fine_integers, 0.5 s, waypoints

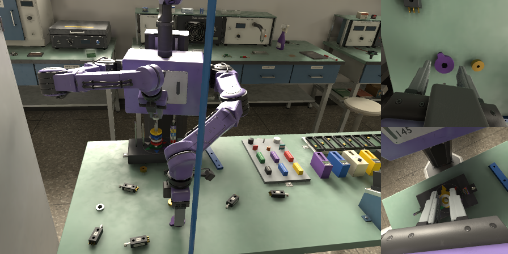R 295 -15 184, -50 6 -87, 13 99 0, 22. L 643 79 34, 0 0 -100, -99 -11 0, 55. Base. Camera 1261 72 698, -86 4 -51, 1 100 5
29503,-1541,18383,-1667,-26114,-411,2236,64254,7907,3442,23377,-20957,72,5473,0,0,0

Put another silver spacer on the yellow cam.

29541,-1556,15889,-1645,-26166,-502,0,64212,7984,1980,23560,-20749,-62,5473,10,0,4
